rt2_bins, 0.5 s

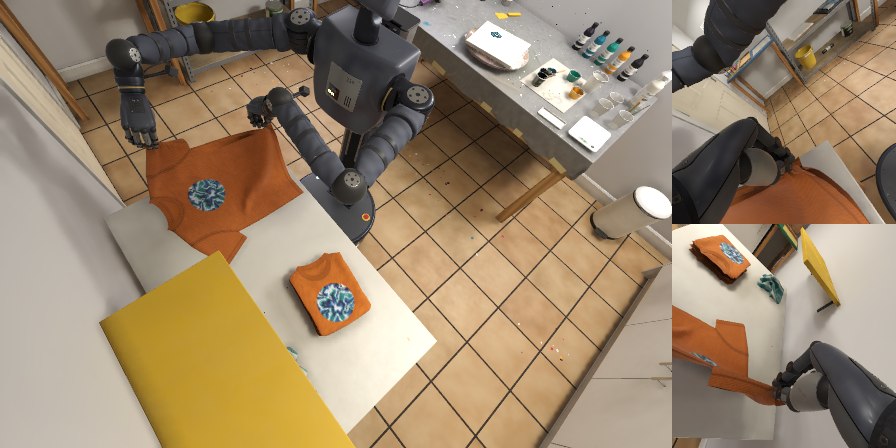R 646 -262 299, 20 -4 -98, 44 90 5, 0, tips 16 40 125, 23 51 126, 7 50 126, -12 47 122, -27 49 110. L 312 -157 236, -1 -6 -100, 17 98 -6, 0, tips 14 -46 124, 22 -54 127, 3 -50 127, -12 -47 122, -28 -49 110. Base. Camera 812 458 1040, -42 -21 -89, -65 75 13

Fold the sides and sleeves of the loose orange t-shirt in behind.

0 117 130 178 122 116 141 254 128 128 128 128 128 128 128 128 128 128 128 128 128 128 128 114 119 169 120 129 128 254 128 128 128 128 128 128 128 128 128 128 128 128 128 128 128 128 128 128
